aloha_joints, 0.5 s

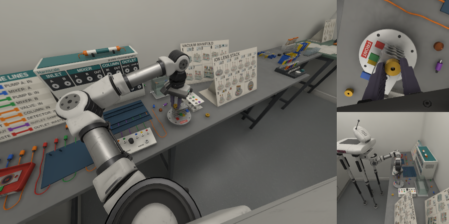R joints -34 101 76 110 75 100 144, 656 -172 114, 0 0 -100, 68 74 0, 23. Torso joints 612. Base. Camera 248 -21 505, 67 -18 -71, -26 -96 0
[-0.590, 1.758, 1.319, 1.913, 1.307, 1.739, 2.513, 0.21, 0.612, 0.000, 0.000, 0.000]

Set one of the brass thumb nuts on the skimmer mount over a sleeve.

[-0.583, 1.727, 1.301, 1.914, 1.327, 1.766, 2.822, 0.35, 0.612, 0.000, 0.000, 0.000]
